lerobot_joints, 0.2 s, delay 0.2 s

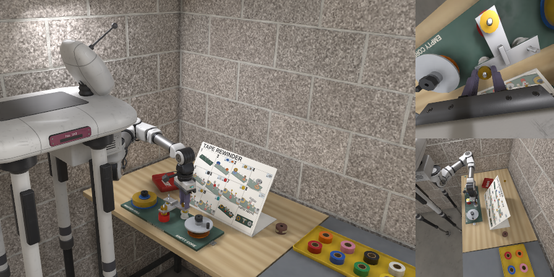R joints -44 95 90 140 87 85 98, 519 -140 85, 0 -1 -100, 25 97 -1, 28. Torso joints 641. Base. Camera -571 -1256 996, 69 63 -36, 68 -73 3
{"j1.pos": -43.7, "j2.pos": 95.0, "j3.pos": 90.5, "j4.pos": 140.2, "j5.pos": 87.2, "j6.pos": 85.5, "j7.pos": 98.3, "grip.pos": 26, "t1.pos": 641.4, "forward.pos": 0.0, "left.pos": 0.0, "turn_left.pos": 0.0}

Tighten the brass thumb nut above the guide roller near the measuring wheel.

{"j1.pos": -43.7, "j2.pos": 93.6, "j3.pos": 90.3, "j4.pos": 140.2, "j5.pos": 87.9, "j6.pos": 87.1, "j7.pos": 151.6, "grip.pos": 0, "t1.pos": 642.0, "forward.pos": 0.0, "left.pos": 0.0, "turn_left.pos": 0.0}
